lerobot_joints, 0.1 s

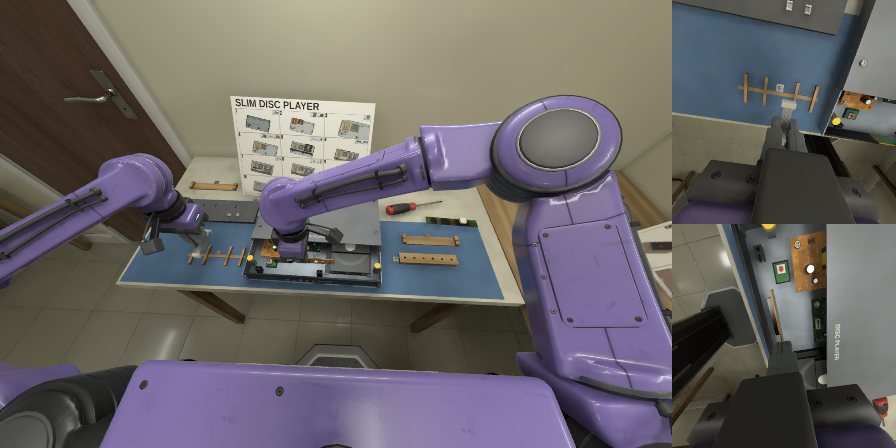R joints 120 -3 66 98 -39 -76 20, 364 97 89, 0 -2 -100, 100 -2 0, 1. L joints 101 88 83 128 -50 -113 75, 385 345 113, 0 0 -100, -3 -100 0, 11. Torso joints 665. Base. Head 2 55. Camera 122 4 590, 57 2 -82, 4 -100 0
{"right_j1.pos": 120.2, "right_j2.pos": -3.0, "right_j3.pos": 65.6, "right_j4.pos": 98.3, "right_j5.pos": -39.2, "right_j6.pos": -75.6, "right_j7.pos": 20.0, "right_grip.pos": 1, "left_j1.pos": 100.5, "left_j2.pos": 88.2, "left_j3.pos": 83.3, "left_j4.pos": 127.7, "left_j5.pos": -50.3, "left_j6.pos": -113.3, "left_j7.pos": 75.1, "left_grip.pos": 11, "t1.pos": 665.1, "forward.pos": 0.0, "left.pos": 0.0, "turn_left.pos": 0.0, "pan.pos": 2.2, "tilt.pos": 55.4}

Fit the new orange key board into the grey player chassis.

{"right_j1.pos": 117.8, "right_j2.pos": -10.1, "right_j3.pos": 66.1, "right_j4.pos": 92.0, "right_j5.pos": -39.4, "right_j6.pos": -74.7, "right_j7.pos": 21.2, "right_grip.pos": 0, "left_j1.pos": 100.5, "left_j2.pos": 88.2, "left_j3.pos": 83.3, "left_j4.pos": 127.8, "left_j5.pos": -50.3, "left_j6.pos": -113.2, "left_j7.pos": 75.2, "left_grip.pos": 0, "t1.pos": 665.3, "forward.pos": 0.0, "left.pos": 0.0, "turn_left.pos": 0.0, "pan.pos": 2.2, "tilt.pos": 55.4}
